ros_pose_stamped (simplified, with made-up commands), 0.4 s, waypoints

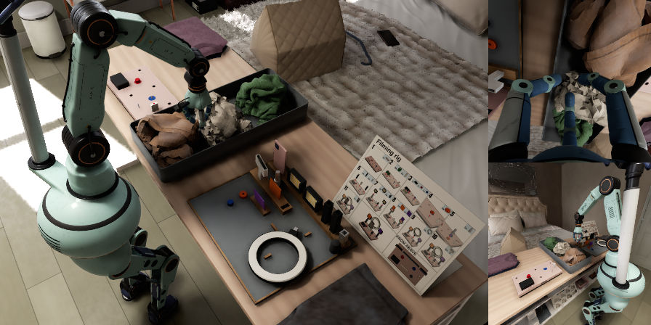R 348 -121 997, 0 2 -100, 56 83 1, 31, tips 0 -24 146, 20 12 147, -21 12 147. Base. Camera -498 -999 2098, 53 42 -74, 62 -78 -1
pose: {position: {x: 0.3475, y: -0.1209, z: 0.9965}, orientation: {x: -0.291, y: -0.957, z: -0.009, w: 0.005}}
gripper: {position: 0.0314}
thumb: {thumb_x: 0.0000, thumb_y: -0.0235, thumb_z: 0.1461}
index: {index_x: 0.0204, index_y: 0.0119, index_z: 0.1466}
middle: {middle_x: -0.0206, middle_y: 0.0122, middle_z: 0.1468}
base: {forward: 0.0000, left: 0.0000, turn_left: 0.000}

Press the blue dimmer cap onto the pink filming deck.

pose: {position: {x: 0.2848, y: -0.2535, z: 0.9660}, orientation: {x: -0.299, y: -0.954, z: -0.005, w: 0.000}}
gripper: {position: 0.0315}
thumb: {thumb_x: 0.0000, thumb_y: -0.0232, thumb_z: 0.1461}
index: {index_x: 0.0198, index_y: 0.0119, index_z: 0.1466}
middle: {middle_x: -0.0204, middle_y: 0.0119, middle_z: 0.1466}
